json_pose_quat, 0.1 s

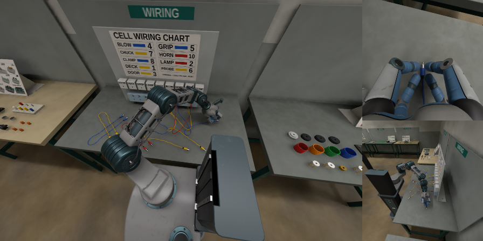R -236 -514 50, -55 -17 -82, 35 84 -41, 23, tips 0 -21 157, 20 0 157, 0 21 158, -21 0 157. Base. Head -83 52. Camera -51 88 737, 7 -62 -78, -99 -12 0
{"arm": {"position": [-0.236, -0.514, 0.050], "rotation": [0.260, -0.233, -0.924, 0.157], "gripper": 0.023, "thumb": [0.000, -0.021, 0.157], "index": [0.020, 0.000, 0.157], "middle": [0.000, 0.021, 0.158], "ring": [-0.021, 0.000, 0.157]}, "base": [0.000, 0.000, 0.000], "head": [-1.450, 0.902]}

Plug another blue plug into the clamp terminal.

{"arm": {"position": [-0.240, -0.515, 0.034], "rotation": [0.270, -0.233, -0.920, 0.163], "gripper": 0.025, "thumb": [0.000, -0.022, 0.157], "index": [0.019, 0.000, 0.157], "middle": [0.000, 0.020, 0.158], "ring": [-0.020, 0.000, 0.157]}}
